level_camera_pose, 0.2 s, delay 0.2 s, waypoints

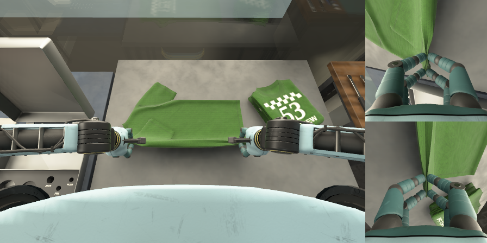R 220 575 196, 0 96 27, 0 -27 96, 1, tips 18 -8 129, 19 8 129, -19 9 129, -19 -7 129. L -195 575 194, 0 96 27, 0 27 -96, 0, tips 19 10 128, 19 -7 128, -19 -8 129, -19 7 128. Base. Head 0 64. Camera 659, 0 90 43, 100 0 0
R555644299500596527500473596001t500500500i500500500m500500500r500500500 L451644299500596527500527404000t500500500i500500500m500500500r500500500 B500500500 E500500

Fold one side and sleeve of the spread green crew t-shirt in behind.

R555652291500589546500454589000t500525484i500463470m500462469r500537469 L451652291500589546500546411000t500475484i500535472m500537470r500465471
